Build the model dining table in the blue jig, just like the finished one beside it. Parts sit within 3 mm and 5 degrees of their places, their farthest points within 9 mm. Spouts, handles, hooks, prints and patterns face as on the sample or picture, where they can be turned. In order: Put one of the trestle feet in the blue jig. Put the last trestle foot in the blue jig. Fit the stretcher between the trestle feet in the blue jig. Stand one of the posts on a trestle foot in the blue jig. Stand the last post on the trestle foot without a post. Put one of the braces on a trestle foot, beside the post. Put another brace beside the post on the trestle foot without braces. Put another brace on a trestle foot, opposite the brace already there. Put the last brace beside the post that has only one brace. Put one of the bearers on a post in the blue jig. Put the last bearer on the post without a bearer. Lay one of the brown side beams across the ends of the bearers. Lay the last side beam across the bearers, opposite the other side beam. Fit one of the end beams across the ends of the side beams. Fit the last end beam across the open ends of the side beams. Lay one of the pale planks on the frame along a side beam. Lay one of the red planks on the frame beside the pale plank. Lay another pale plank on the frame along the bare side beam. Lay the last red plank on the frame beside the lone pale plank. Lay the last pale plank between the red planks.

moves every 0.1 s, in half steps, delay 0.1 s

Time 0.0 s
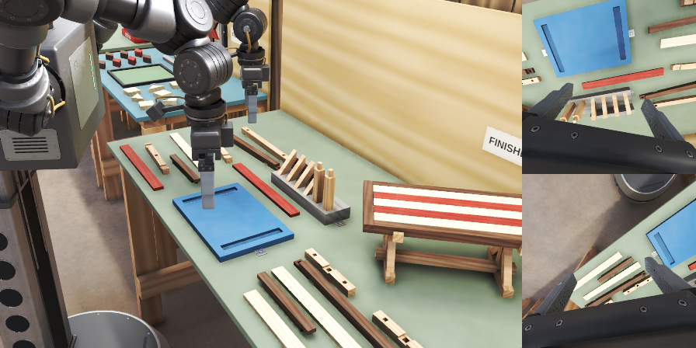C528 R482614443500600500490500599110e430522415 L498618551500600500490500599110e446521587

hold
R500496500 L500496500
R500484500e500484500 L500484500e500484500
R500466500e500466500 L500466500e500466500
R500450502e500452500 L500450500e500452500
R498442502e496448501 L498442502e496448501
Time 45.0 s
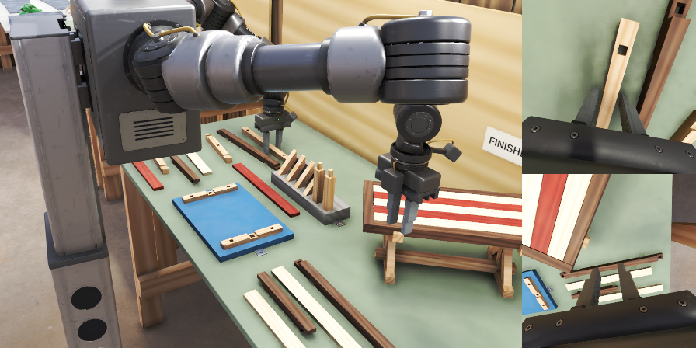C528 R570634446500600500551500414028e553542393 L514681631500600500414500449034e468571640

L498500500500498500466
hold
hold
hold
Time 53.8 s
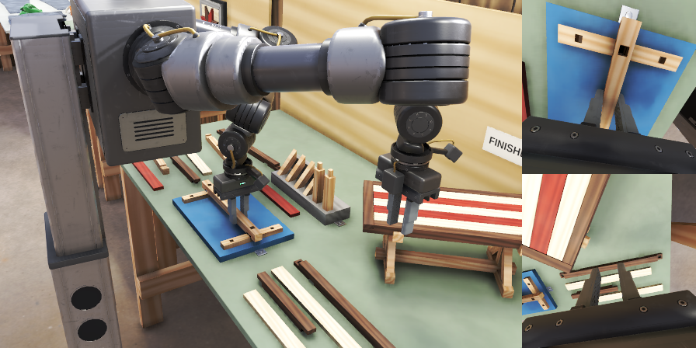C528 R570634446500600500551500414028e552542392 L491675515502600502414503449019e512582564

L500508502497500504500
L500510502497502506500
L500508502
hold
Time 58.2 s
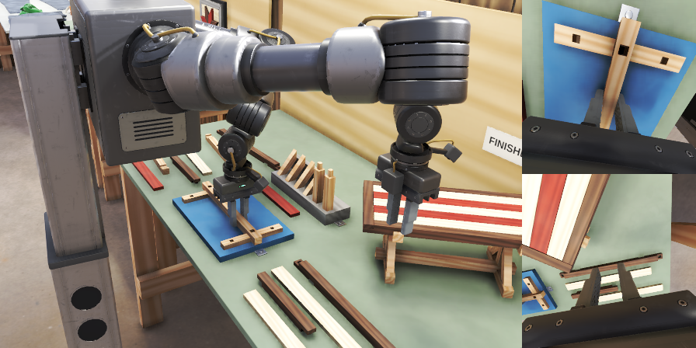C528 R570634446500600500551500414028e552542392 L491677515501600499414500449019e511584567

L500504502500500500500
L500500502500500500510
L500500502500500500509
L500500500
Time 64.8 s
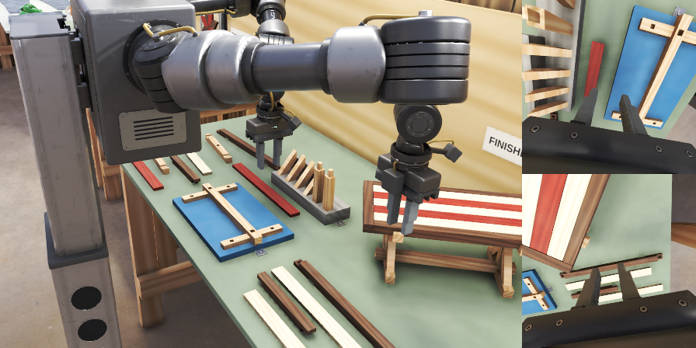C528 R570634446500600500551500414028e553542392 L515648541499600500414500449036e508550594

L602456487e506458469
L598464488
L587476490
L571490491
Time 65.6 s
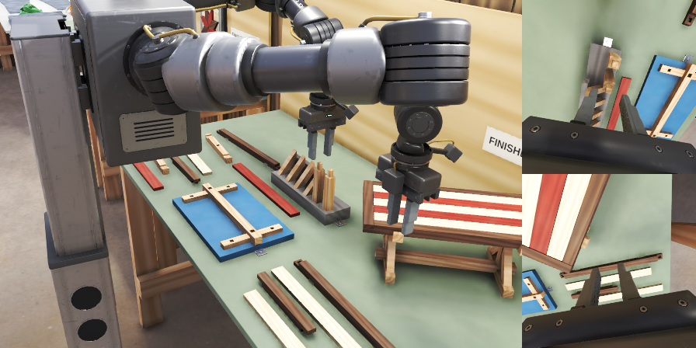C528 R570634446500600500551500414028e552543392 L542641537499600500414500449036e511545583

hold
hold
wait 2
L500510500
L498524500
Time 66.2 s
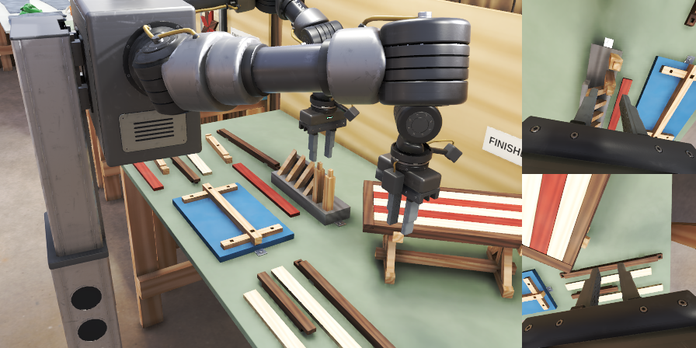C528 R570634446500600500551500414028e552543392 L542642537500600500414500449036e511546582

L498542500
L500552498
L500556498498500500500
L500556500
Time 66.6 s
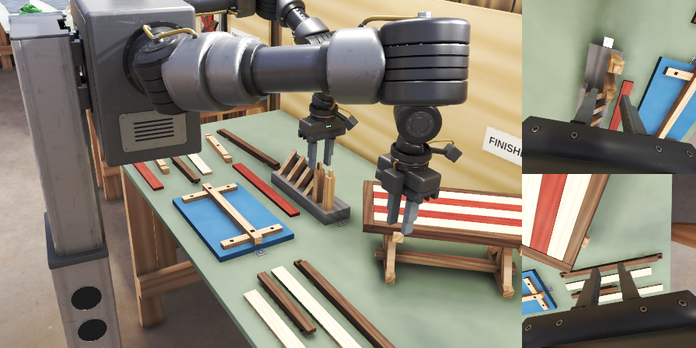C528 R570634446500600500551500414028e552543392 L542651537500600500414500449036e512553581

L500554500
L498550500
L498540500
L500526500
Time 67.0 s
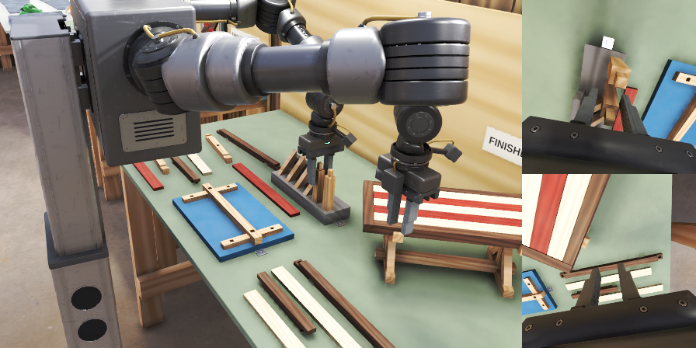C528 R570634446500600500551500414028e552543392 L542660537500600499414499449036e512559581

L500514500
hold
hold
L500500500500500500464
hold
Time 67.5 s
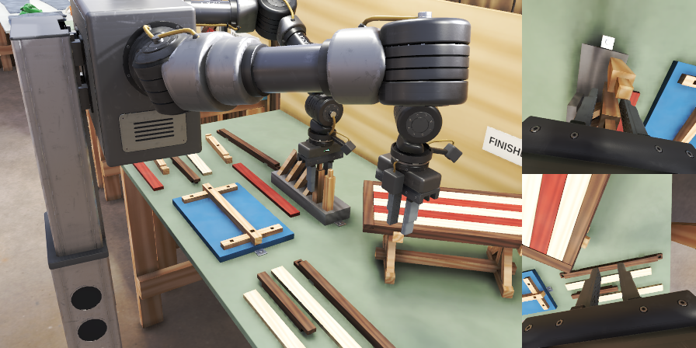C528 R570634446500600500551500414028e552543392 L542664537500600499414500449036e512562580

L500500500
hold
hold
hold
L500488500
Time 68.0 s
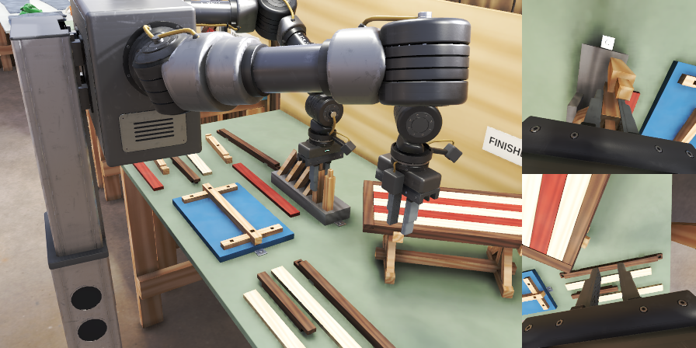C528 R570634446500600500551500414028e552543392 L542664537500600499414499449019e513562580

L500474500
L500450500
L498434500
L498428500
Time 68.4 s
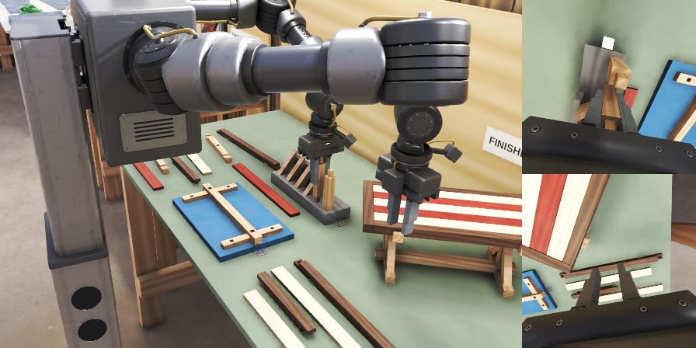C528 R570634446500600500551500414028e552543392 L542657537500600499414500449019e512559581

L498438500
L500454500
L500470502
hold
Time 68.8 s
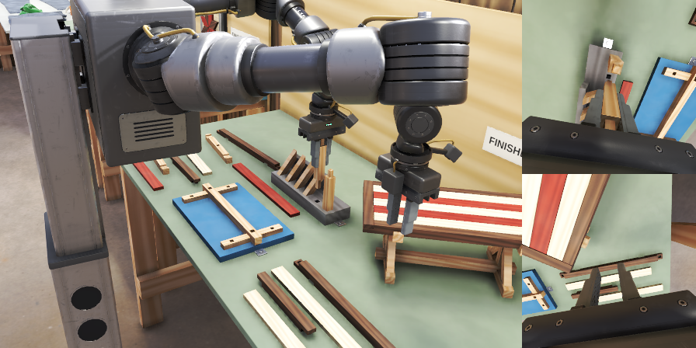C528 R570634446500600500551500414028e552543392 L542646537500600499414500449019e511550583

L500494502
L500500500
hold
hold
B496500502
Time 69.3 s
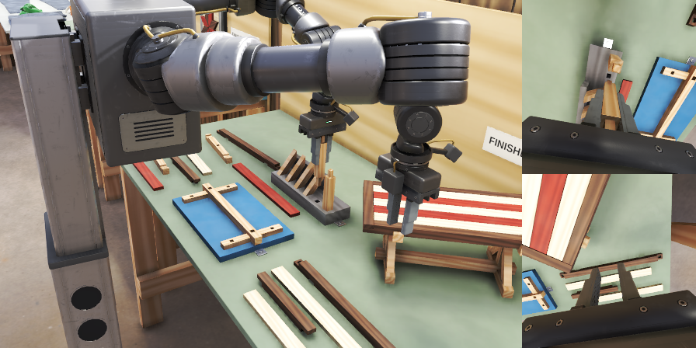C528 R570634446500600500551500414028e552543392 L542645537500600499414499449019e511549583

B485500506
B470500513
B455499520
B445499525
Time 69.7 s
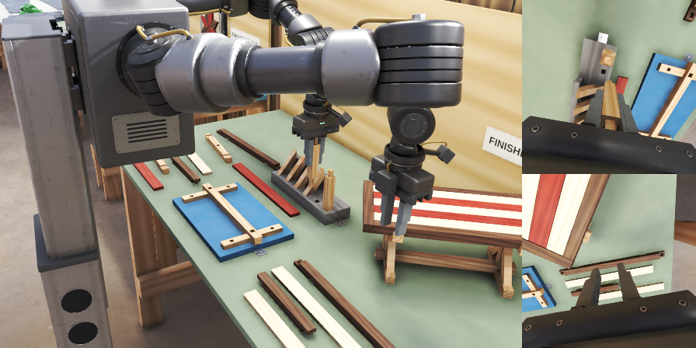C528 R565635446499600500552500415028e549543392 L536646537499600499415499448019e505549582

R488494500 L488494500 B439499526
B440499524
L502500500 B447499523
R508504501 B458499518
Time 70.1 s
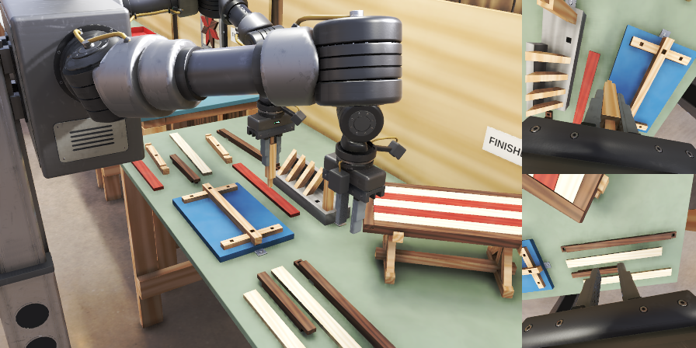C528 R544633445500600500558500419028e534543391 L508645534500600499419500442019e477549577

R508504501 B472500511
hold
hold
L508504501
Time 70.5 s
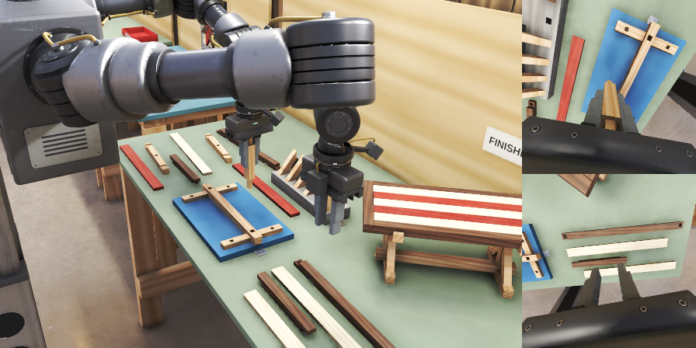C528 R537634444500600500561500421028e527543389 L498645532500600500421500439019e462548573

hold
hold
hold
L487498504
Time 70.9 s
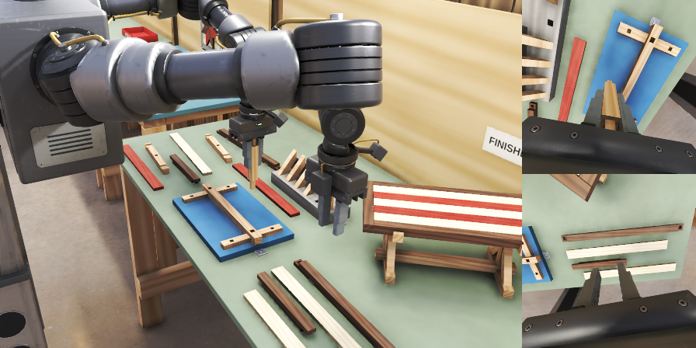C528 R538634445500600500561500420028e527543389 L500645532500600499420499439019e463549573

L481504513500502500500
L465508526500504500500
L446512537500508500500
L424512549500508500500
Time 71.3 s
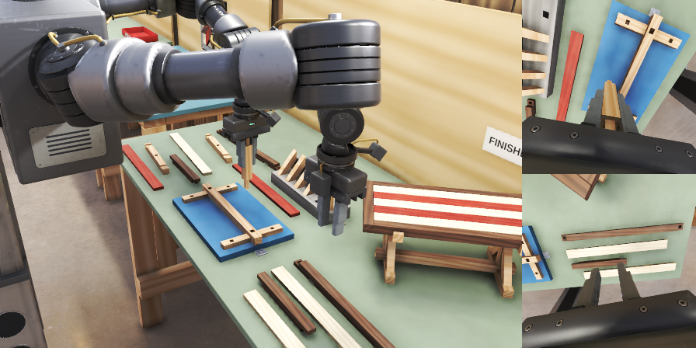C528 R538634444500600500561500420028e527543389 L495646535500600500419500441019e461549576

L410514554500510500500
L413514553500510500500
L421514550500510500500
L435514541
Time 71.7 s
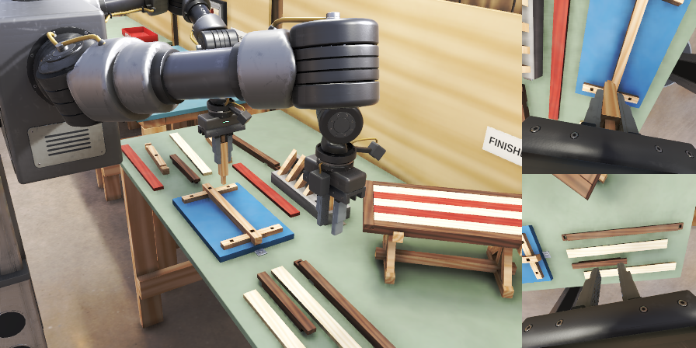C528 R537634445500600500561500420028e527543389 L476649546501600499415500447019e452550593

L451512532500506502500
L468512518
L484512509
L493510503502500500500
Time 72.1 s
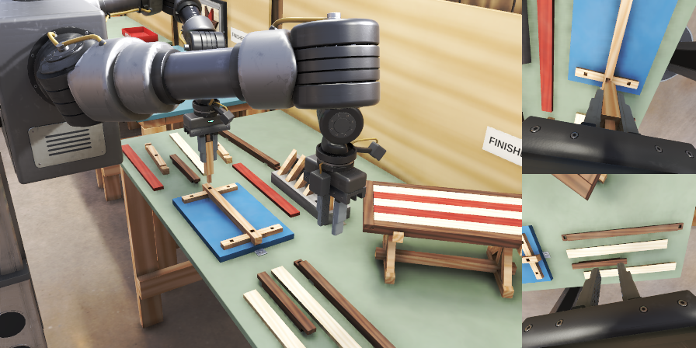C528 R538634445500600500561500420028e527543389 L470651551500600499414500449019e448551599

hold
hold
hold
hold
L502506502
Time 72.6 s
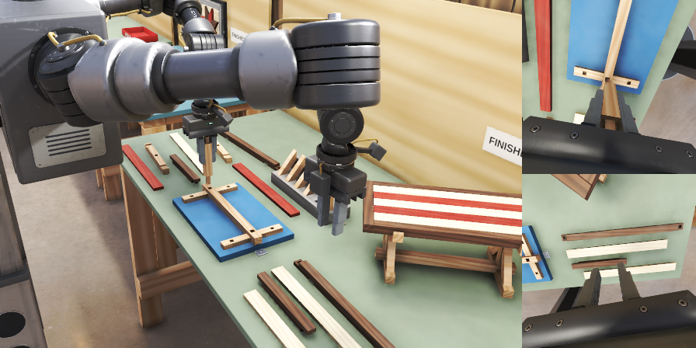C528 R538634444500600500561500420028e527543389 L469652551500600500414500449019e448552599

L506512503
L506516503
L504514501
L500514500
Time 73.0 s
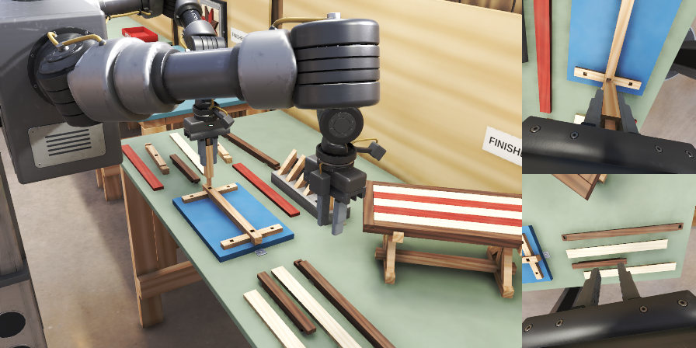C528 R538634445500600500561500420028e527543389 L470655551500600500414500449019e448554599

L500514500
L500514500
L500512500
L500510500
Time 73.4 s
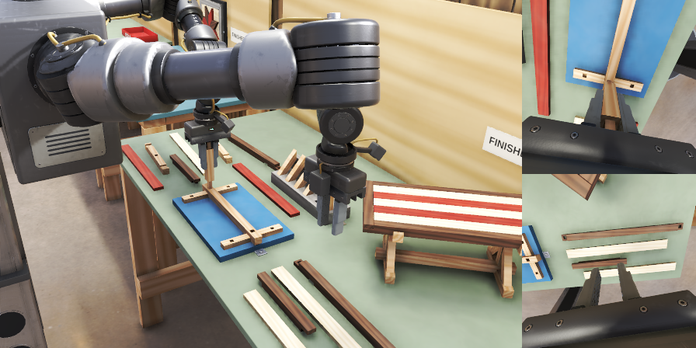C528 R538634445500600500561500420028e527543389 L470657551500600500414500450019e449556598

hold
hold
hold
L500510500
L500518500e502510498
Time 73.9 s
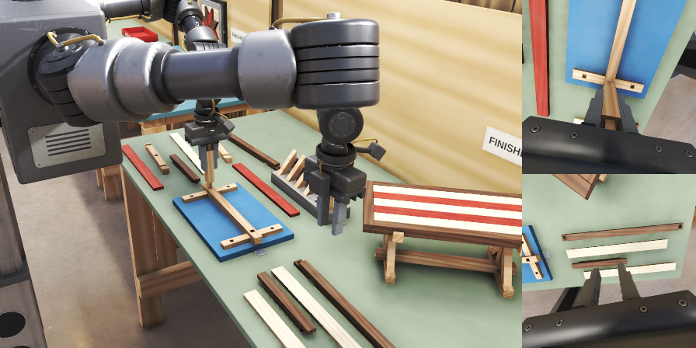C528 R538634444500600500561500420028e527543389 L470658551500600500414500449019e449556598

L500526500e502516500
L500528500e502518500
L500526500e502518500
L500522500e503516496
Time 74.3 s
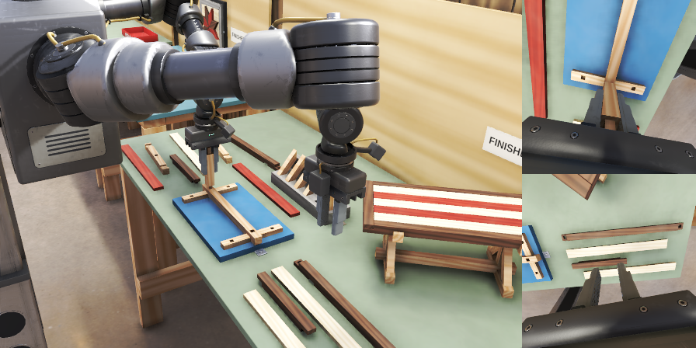C528 R537634444500600500561500420028e527543389 L470661551500600500414500449019e449558598

L500516500e500514498
Le500510500
hold
hold
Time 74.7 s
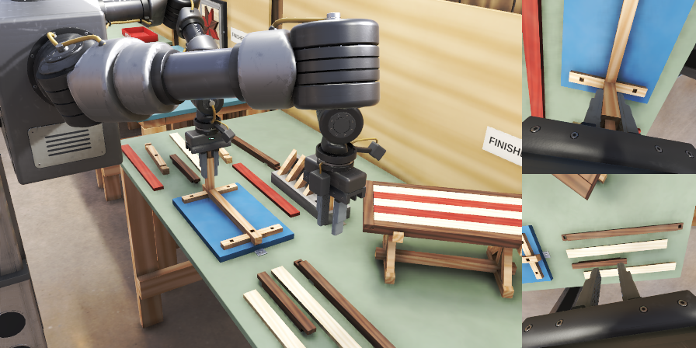C528 R537634444500600500561500420028e527543389 L470663551500600500414500449019e449560598

hold
L500502500
L500500500500500500510
L500498500500500500509
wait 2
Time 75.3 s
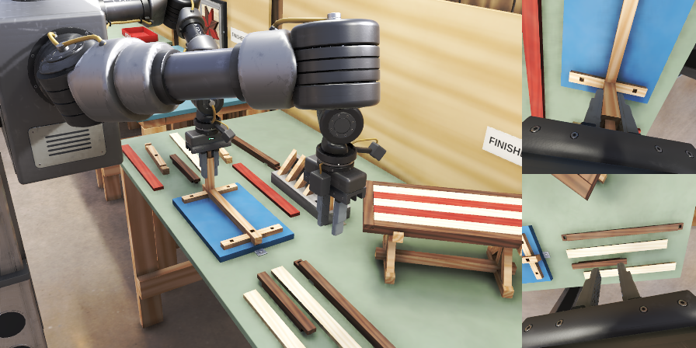C528 R538634445500600500561500420028e527543389 L470663551500600500414500450023e449560598

hold
hold
R500500508500496500508 L500490500
R503502519500490500500 L498476500
R503502537500482500500 L500460500
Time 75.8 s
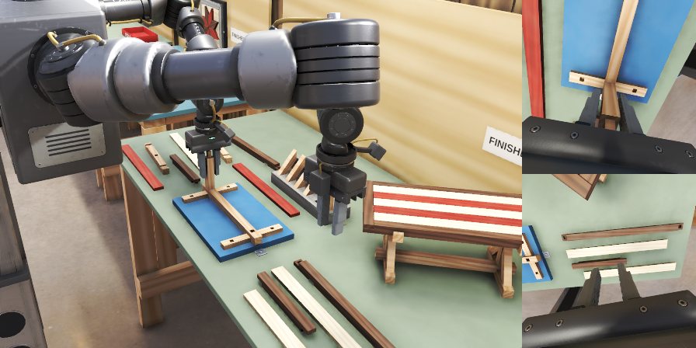C528 R538634445500600500561500421028e527543390 L470662551500600500414500449028e449560598

R504504554500474500500 L500452502
R507504569500466500500 L500446500
R508504575500462500500 L500446502e494450501
R508504579500460500500 L498446500500500500500
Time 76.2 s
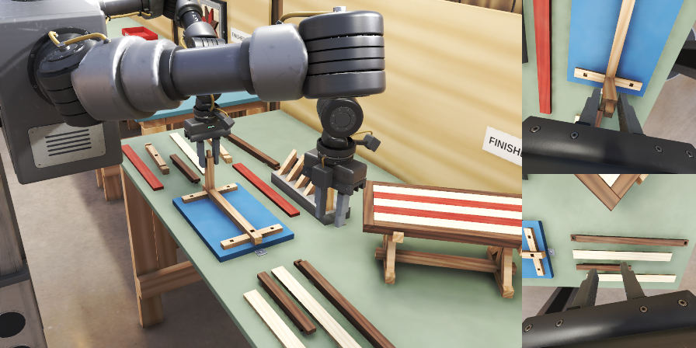C528 R539635454500600500573500432036e530542399 L470653551500600500414500449028e448553599

R507504581500460500500 L498446502
R507506581500460498500 L498448502
R510504579500460498500 L496452509500498500500
R509506581500460500500 L488462522500494500500
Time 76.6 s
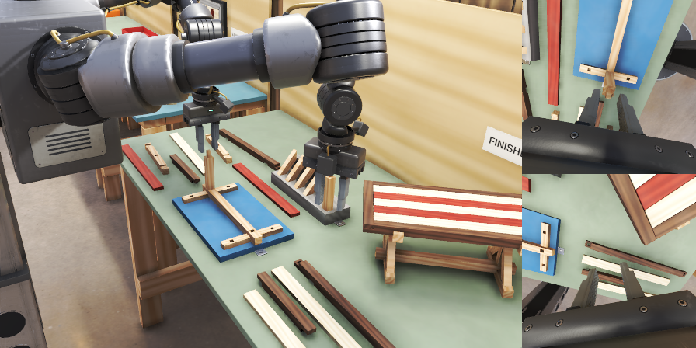C528 R540636470500600499589500454036e533541415 L470643551500600500414501449028e446544599

R509506581500460500500e499492579 L478476541500490500500
R509504581502460500500 L467486567500484500500
R509502581500460498500 L455490587500480500500
R507504581500460500500 L447490600500476500500e407490574
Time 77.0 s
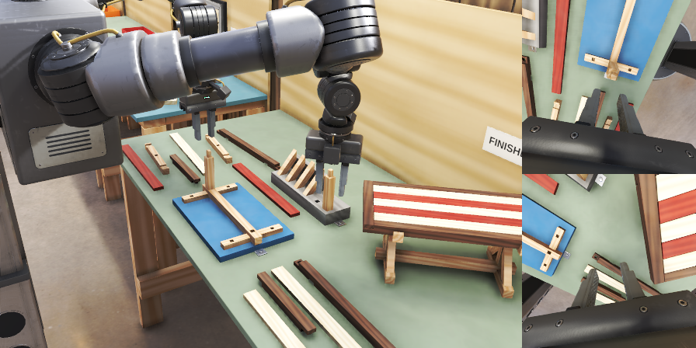C528 R543637486500600500598500480036e534541431 L466637559501600500417501444028e439539605

R507506581500460498500 L446492606500474500500e400492569
R508504579502460500500 L445492608500474500500e392496565
R508504579500460498500 L445492608500474502500e389500559
R510504579500462500500 L446490606500474502500e389502550
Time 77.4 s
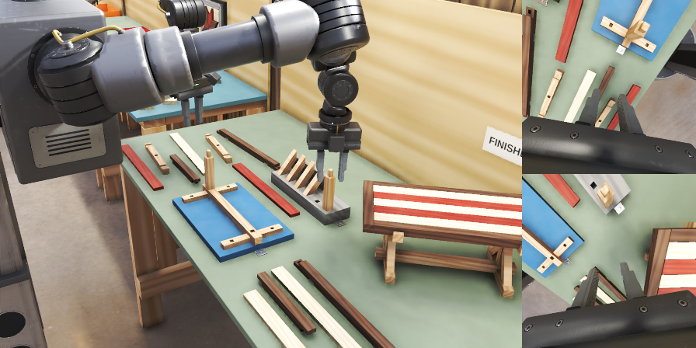C528 R544638502500600500600500508036e531541448 L456635579501600500428501431028e420538619

R508506579500462500500 L446492604500474500500e391504541
R508506577500462500500 L449492600502476500500
R507504571500464498500 L453494587502478500500
R507506558502470498500 L462492572502482500500
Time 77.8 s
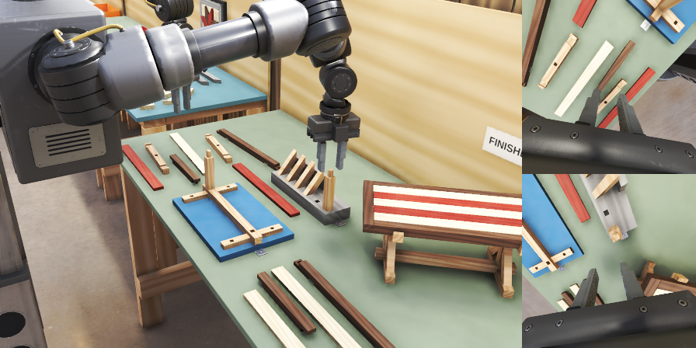C528 R546639517500600499594501533036e526543464 L446634600501600500441500419028e398539628

R508508544502476498500 L469494555500486500500
R505512527500484500500 L483496537500492500500
R504514513 L490498522500494500500
R501510504500498500500 L496498511
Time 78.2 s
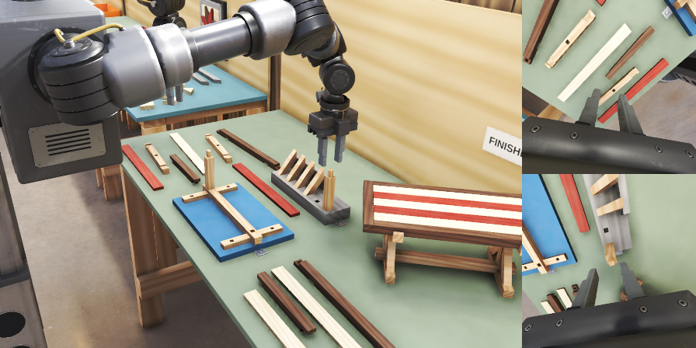C528 R547641527500600500587500550036e521546476 L439633612501600500449500414028e385541631

hold
hold
hold
hold
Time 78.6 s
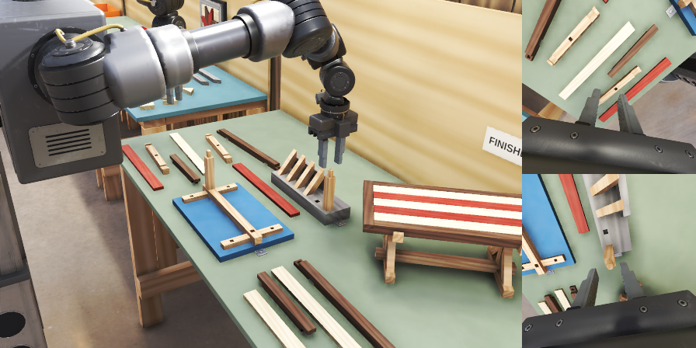C528 R547642527500600500587500550036e521547476 L439633613501600500450500413028e385541631

R500512500
R500526500
R500544500
R502554500e505550505
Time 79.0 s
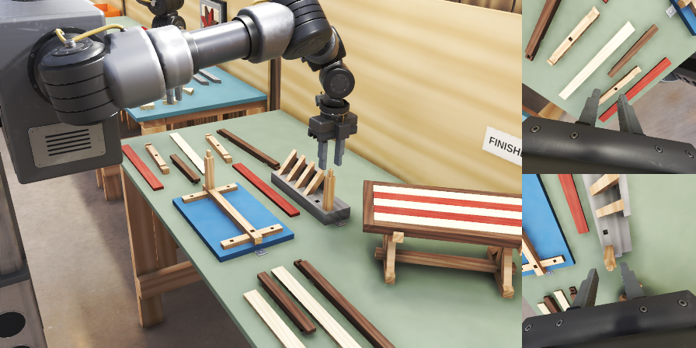C528 R547645527500600500587500550036e521550476 L439633613501600500450500413028e385541631

R502558500e505560505
R502558500
R502556500
R500552500
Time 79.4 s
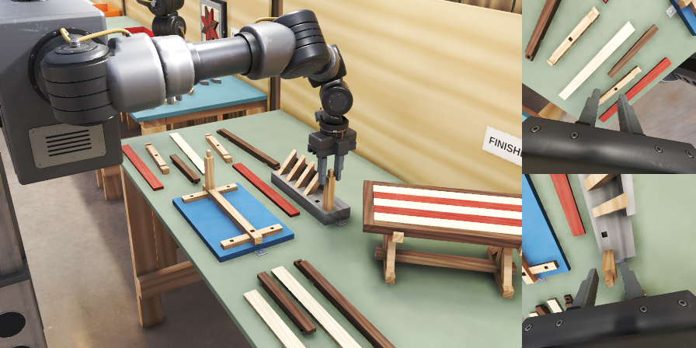C528 R547656527500600500587500550036e520561478 L439633613501600500450500413028e385541631

R500540500 L498500500
R500526500
R500512500
hold
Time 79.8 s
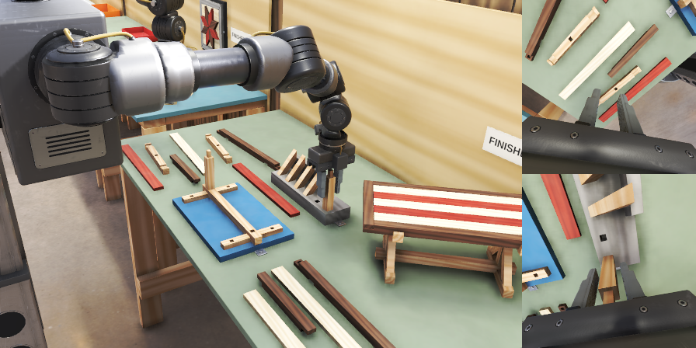C528 R548663528500600500587500550036e519565479 L439633613501600500450500413028e385541631

hold
R500500500502500500464
hold
R500500500500500500500
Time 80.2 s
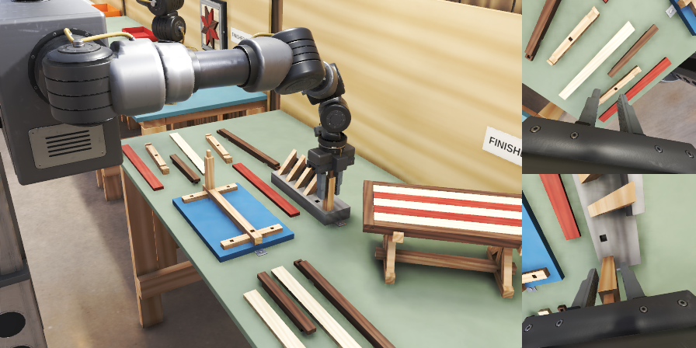C528 R547664528500600500587500550036e520565479 L439633613501600500450500413028e385541631

hold
hold
hold
hold
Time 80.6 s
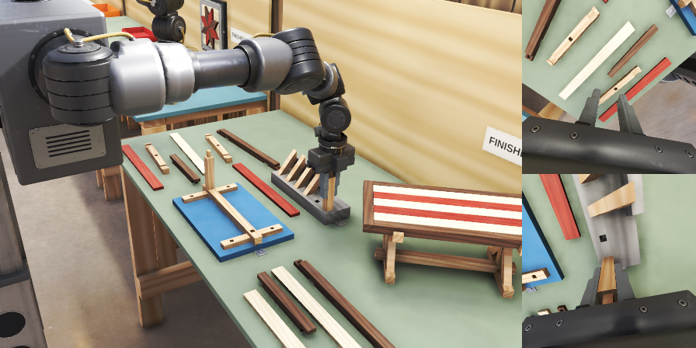C528 R547664528500600500587500550019e520565479 L439633613501600500450500413028e385541631

hold
R500492498
R500484498
R500468500
R498456500
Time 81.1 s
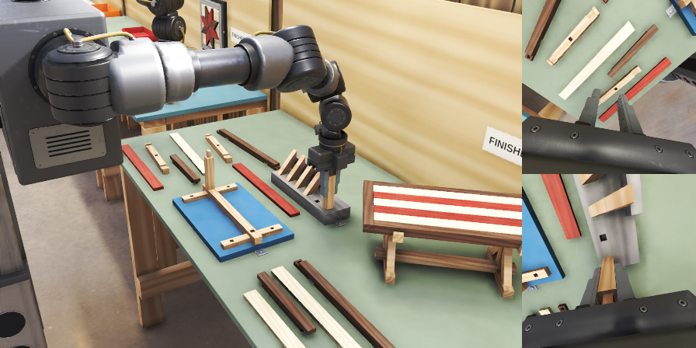C528 R547661528500600500587500550019e520563478 L439633613501600500450500413028e385541631

R500452498
R500458498
R500470500
R500480500
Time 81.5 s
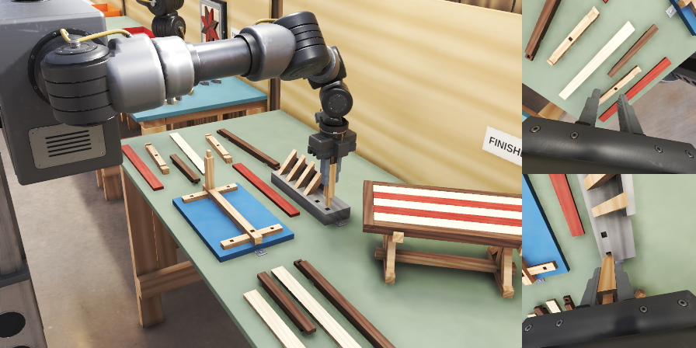C528 R547653527500600500587500550019e521557477 L439633613501600500450500413028e385541631

R500490500
R500496500
hold
hold
R491500494
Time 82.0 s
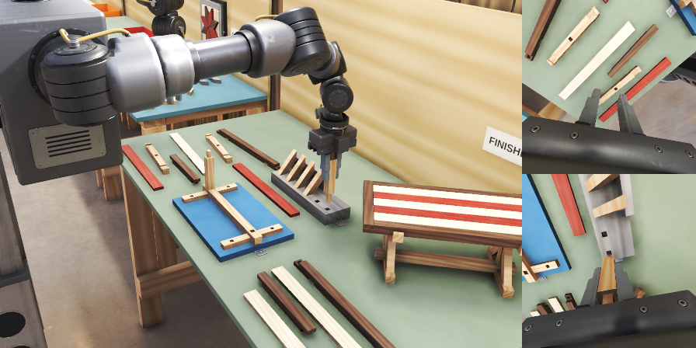C528 R547651527500600500587500550019e521556477 L439633613501600500450500413028e385541631

R480500488
R462500477
R447498468
R427498456
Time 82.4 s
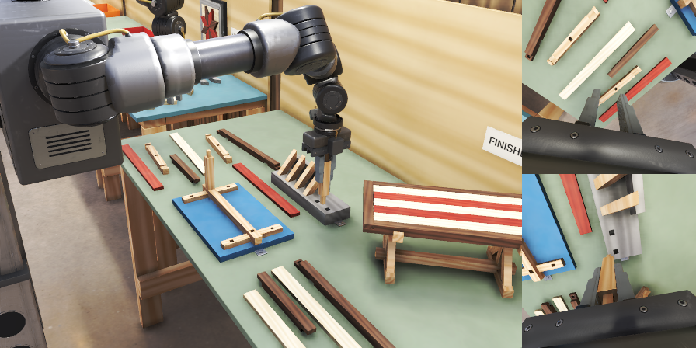C528 R541652524501600500587500550019e524554471 L439633613501600500450500413028e385541631

R412498449
R405498443
R403498443
R403498443
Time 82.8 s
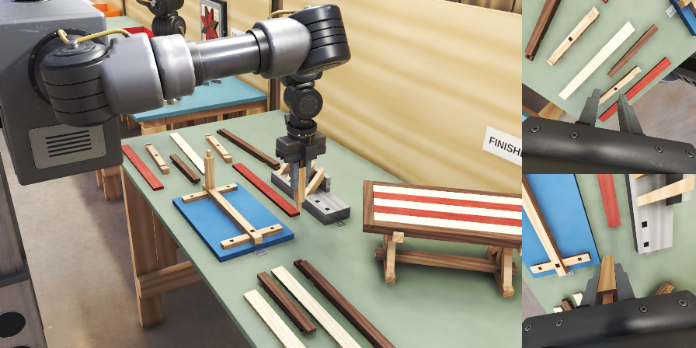C528 R526651515501600500587499550019e528552462 L439633613501600500450500413028e385541631

R404500445
R416500450
R423500453
R440502464
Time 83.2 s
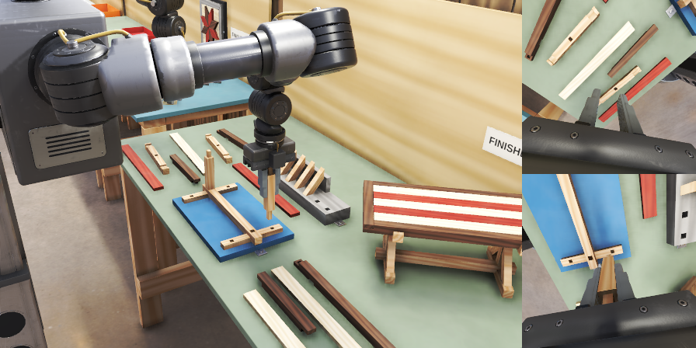C528 R508651504501600500586499550019e530552457 L439633613501600500450500413028e385541631

R454504473
R473508483
R485510491
hold
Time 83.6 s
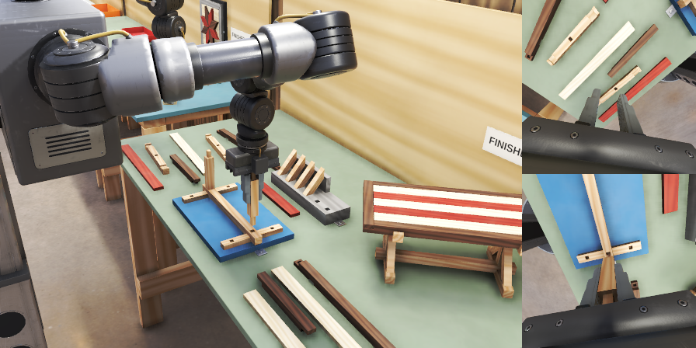C528 R500652500500600500587500550019e531554456 L439633613501600500450500413028e385541631

hold
hold
R502506500
R504512501500498502500
R502516500
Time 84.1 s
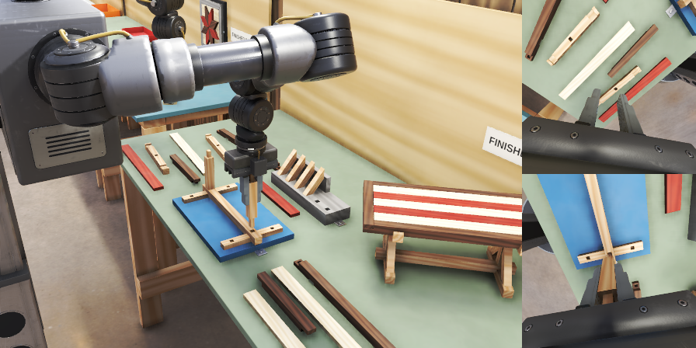C528 R500653500500600500586500550019e531555456 L439633613501600500450500413028e385541631

R502514500
R500514500
R500512500
R500512500
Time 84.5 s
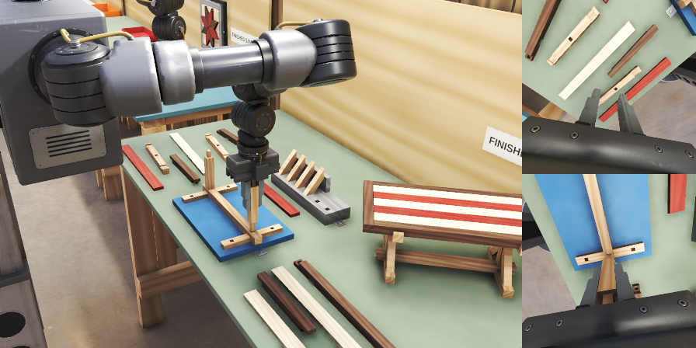C528 R500656500499600500586501551019e531557456 L439633613501600500450500413028e385541631

R500512500
R500512500
hold
hold
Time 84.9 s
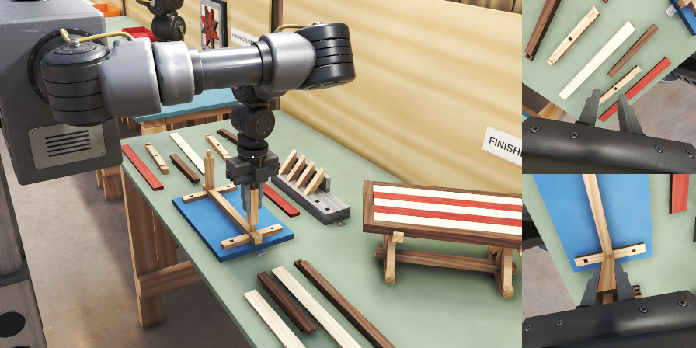C528 R500657500500600500586500551019e531558457 L439633613501600500450500413028e385541631

hold
R500512498
R500520498
R500526498
R500530500
